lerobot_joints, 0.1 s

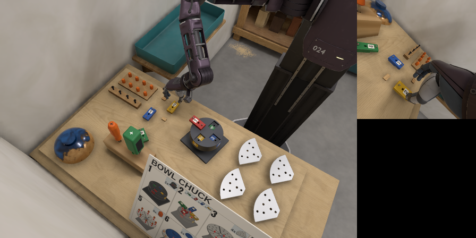R joints 93 68 -136 113 46 -80 147, 370 -404 99, 0 0 -100, 8 -100 0, 40, tips 13 13 105, 20 66 105, 5 66 106, -8 34 56, -18 32 50. Torso joints 803. Base. Camera 820 -94 854, -43 -27 -86, -56 83 2
{"j1.pos": 93.0, "j2.pos": 68.2, "j3.pos": -135.8, "j4.pos": 112.9, "j5.pos": 46.2, "j6.pos": -80.1, "j7.pos": 147.4, "grip.pos": 50, "thumb_x.pos": 12.6, "thumb_y.pos": 13.1, "thumb_z.pos": 104.6, "index_x.pos": 19.6, "index_y.pos": 65.6, "index_z.pos": 105.5, "middle_x.pos": 4.9, "middle_y.pos": 65.8, "middle_z.pos": 105.6, "ring_x.pos": -8.0, "ring_y.pos": 33.6, "ring_z.pos": 55.5, "little_x.pos": -17.7, "little_y.pos": 32.5, "little_z.pos": 49.7, "t1.pos": 802.7, "forward.pos": 0.0, "left.pos": 0.0, "turn_left.pos": 0.0}

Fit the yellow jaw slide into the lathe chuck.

{"j1.pos": 89.3, "j2.pos": 66.3, "j3.pos": -134.9, "j4.pos": 108.6, "j5.pos": 47.9, "j6.pos": -78.3, "j7.pos": 150.8, "grip.pos": 50, "thumb_x.pos": 11.9, "thumb_y.pos": 12.8, "thumb_z.pos": 104.6, "index_x.pos": 19.6, "index_y.pos": 65.7, "index_z.pos": 105.4, "middle_x.pos": 4.9, "middle_y.pos": 65.9, "middle_z.pos": 105.5, "ring_x.pos": -8.0, "ring_y.pos": 33.7, "ring_z.pos": 55.6, "little_x.pos": -17.5, "little_y.pos": 32.5, "little_z.pos": 49.8, "t1.pos": 802.7, "forward.pos": 0.0, "left.pos": 0.0, "turn_left.pos": 0.0}
